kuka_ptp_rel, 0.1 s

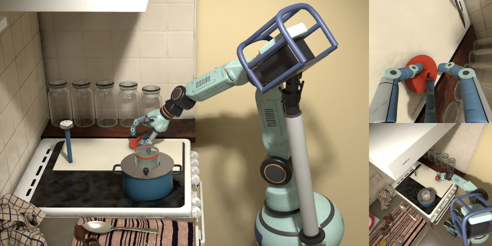R joints 26 -7 120 55 19 -2, 496 -168 940, 69 -10 -72, 23 -91 35, 37, tips 0 -27 147, 23 13 146, -23 13 147. Torso joints 77. Base. Camera 330 1654 1898, -1 -90 -44, -100 0 0

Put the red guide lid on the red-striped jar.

GRIP(22.8)
SET_index({index_x -3.9, index_y -2.0, index_z 0.0})
SET_middle({middle_x 3.8, middle_y -1.9, middle_z -0.3})
